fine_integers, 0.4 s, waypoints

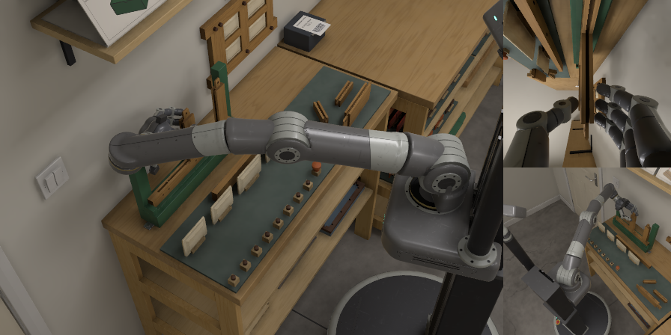R 757 -25 226, -13 -88 -47, 98 -17 5, 29, tips 0 -27 176, 30 25 178, 0 24 178, -30 25 178. Base. Camera 113 1133 1505, 24 -62 -75, -95 -31 -5
75671,-2546,22600,17164,14046,-9882,2859,0,-2739,17592,3035,2456,17783,0,2449,17807,-3034,2544,17834,0,0,0

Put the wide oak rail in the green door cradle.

74325,-3260,32312,17202,14144,-9849,2897,0,-2726,17585,3034,2475,17778,0,2468,17801,-3034,2555,17826,1,-1,-4
